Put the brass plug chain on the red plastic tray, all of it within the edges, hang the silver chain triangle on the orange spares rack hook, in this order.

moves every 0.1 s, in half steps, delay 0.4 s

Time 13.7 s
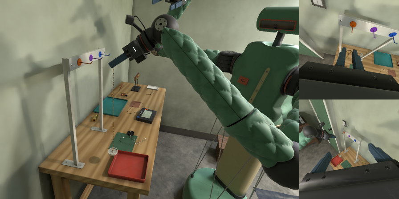C526 R511482481432544441429482568110e525547595 L470540394423563512515500599019e600571324

L533496494
L520496497
hold
hold
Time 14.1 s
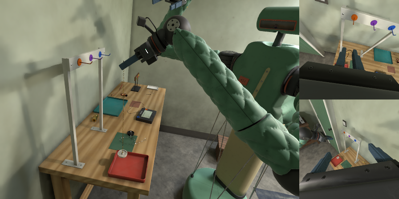C526 R511481481432544441429482568110e525547595 L480541393424564511515500599019e605573320

hold
hold
L505496498500500500500
hold
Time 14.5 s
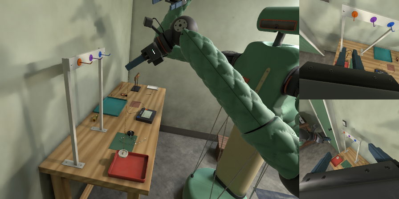C526 R511481481432544441429482568110e525548595 L484541392424564512515500599019e607573318

hold
hold
hold
L503518499
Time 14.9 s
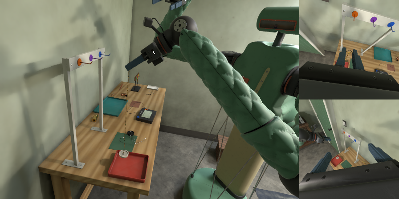C526 R511482481432544441429482568110e525547595 L484541392424564512515500599019e607573318

L503542499
L504556497
L504558497
L504550500
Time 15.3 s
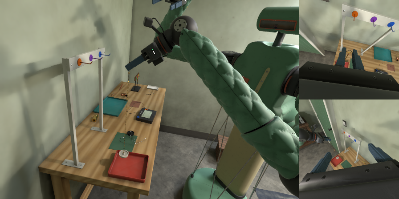C526 R511482481432544441429482568110e525548595 L484541392424564511515500599019e607573318

L506544501
L513542498
L524552495
L533566494
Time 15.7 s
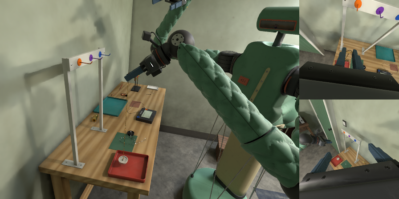C526 R511482481432544441429482568110e525547595 L484552392424564512515500599019e610580317

L539576492
L540582495
L536584493
L525584496
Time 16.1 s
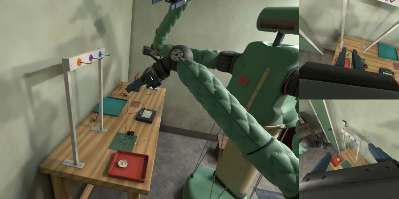C526 R511482481432544441429482568110e525548595 L486563392424564511515500599019e615587316

L518588496
L510592499
L505592498
L503594499
